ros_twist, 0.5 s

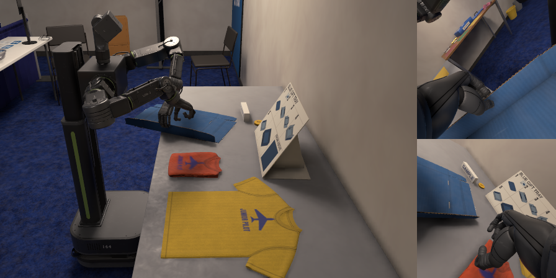R 436 -255 151, 0 0 -100, 94 34 0, 20, tips 13 17 90, 14 62 91, 5 37 63, -8 34 56, -18 33 50. L 327 -82 49, 0 0 -100, 40 92 0, 0, tips 13 -34 104, 18 -44 104, 4 -44 105, -10 -45 102, -23 -50 91. Base. Camera 496 -1691 808, 3 89 -46, 100 -3 1

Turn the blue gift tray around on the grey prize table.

right_twist: {linear: {x: 0.000, y: 0.000, z: 0.000}, angular: {x: 0.00, y: 0.00, z: 0.00}}
right_gripper: {position: 0.020}
right_thumb: {thumb_x: 0.000, thumb_y: 0.000, thumb_z: 0.000}
right_index: {index_x: 0.000, index_y: 0.000, index_z: 0.000}
right_middle: {middle_x: 0.000, middle_y: 0.000, middle_z: 0.000}
right_ring: {ring_x: 0.000, ring_y: 0.000, ring_z: 0.000}
right_little: {little_x: 0.000, little_y: 0.000, little_z: 0.000}
left_twist: {linear: {x: 0.061, y: -0.024, z: 0.000}, angular: {x: -0.01, y: 0.00, z: 0.45}}
left_gripper: {position: 0.000}
left_thumb: {thumb_x: 0.000, thumb_y: 0.000, thumb_z: 0.000}
left_index: {index_x: -0.001, index_y: -0.002, index_z: 0.003}
left_middle: {middle_x: 0.001, middle_y: 0.002, middle_z: 0.000}
left_ring: {ring_x: 0.000, ring_y: 0.000, ring_z: 0.000}
left_little: {little_x: 0.000, little_y: 0.000, little_z: 0.000}
cmd_vel: {linear: {x: 0.000, y: 0.000}, angular: {z: 0.000}}
